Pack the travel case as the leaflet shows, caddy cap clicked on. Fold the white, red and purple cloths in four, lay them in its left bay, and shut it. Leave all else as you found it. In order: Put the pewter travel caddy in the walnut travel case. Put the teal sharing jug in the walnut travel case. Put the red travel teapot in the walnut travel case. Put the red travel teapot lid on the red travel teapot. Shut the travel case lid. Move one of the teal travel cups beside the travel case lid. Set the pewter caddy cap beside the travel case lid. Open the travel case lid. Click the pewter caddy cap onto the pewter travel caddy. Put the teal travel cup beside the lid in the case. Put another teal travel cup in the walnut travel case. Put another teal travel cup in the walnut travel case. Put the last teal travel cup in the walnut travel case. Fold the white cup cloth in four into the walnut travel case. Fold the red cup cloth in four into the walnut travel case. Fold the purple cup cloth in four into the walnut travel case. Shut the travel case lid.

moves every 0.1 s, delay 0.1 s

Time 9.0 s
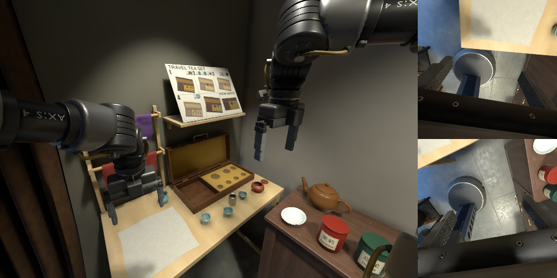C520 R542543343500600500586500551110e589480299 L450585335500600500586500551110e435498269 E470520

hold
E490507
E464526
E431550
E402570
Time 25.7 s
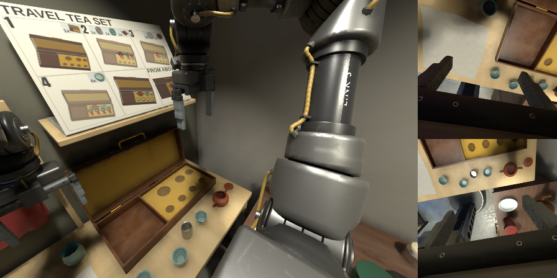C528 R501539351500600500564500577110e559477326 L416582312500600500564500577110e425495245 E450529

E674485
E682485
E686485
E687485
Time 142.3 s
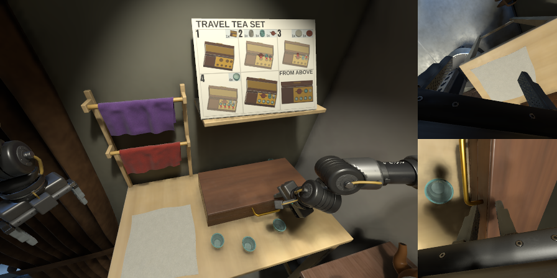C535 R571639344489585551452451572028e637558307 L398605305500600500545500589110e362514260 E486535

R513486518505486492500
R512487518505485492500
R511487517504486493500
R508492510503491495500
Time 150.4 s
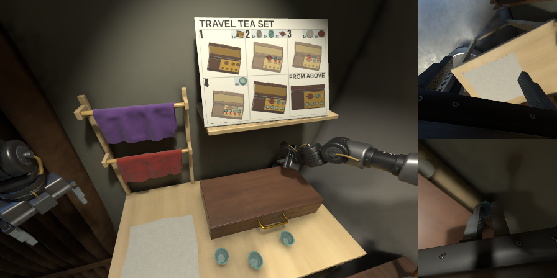C535 R589635399484573567539442572016e638565305 L398605305500600500545500589110e361514260 E486535

hold
hold
R499500500
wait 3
R502500501499506506540
R504499503498511511540
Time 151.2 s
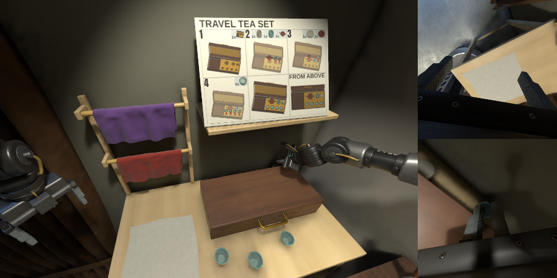C535 R589635399484572567539443572016e638565305 L398605305500600500545500589110e361514260 E486535

R506499504497514514540
R506499504497514514540
R506499503497515513534
R505499503497515513500
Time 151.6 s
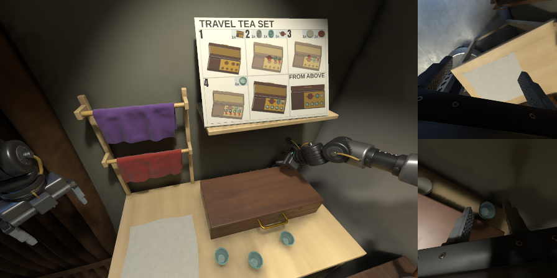C535 R591635400483572567563455564056e638565305 L398605305500600500545500589110e361514260 E486535

R505500503498514513500
R505499504498514514500
R506499504497514513500
R506499504497515514500
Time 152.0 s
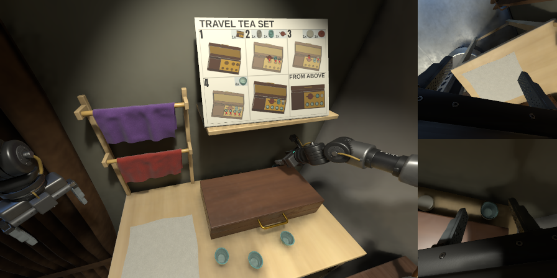C535 R593635402483571568582471550068e638566304 L398605305500600500545500589110e361514260 E486535

R505499504497514513500e499498502
R505499503497514513500
R505499504498514514500
R505501504497514513500
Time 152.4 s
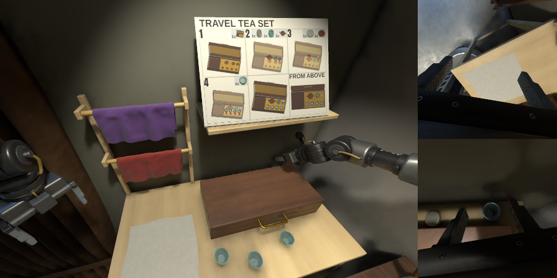C535 R596634403483571568594490533068e638565305 L398605305500600500545500589110e362514260 E486535

R503506505496509507500
R500513506495503502500
R498517507495500499500
R498518507495500498500
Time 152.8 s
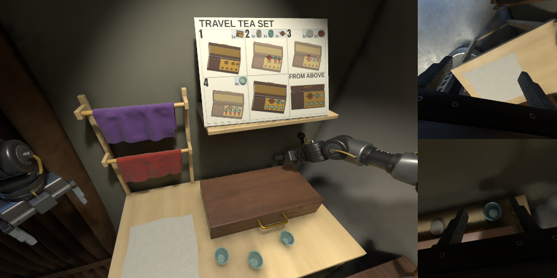C535 R596638406484574566597500523068e636567307 L398605305500600500545500589110e361514260 E486535

R498517507494500498500
R498516506494500499500
R499510504
hold
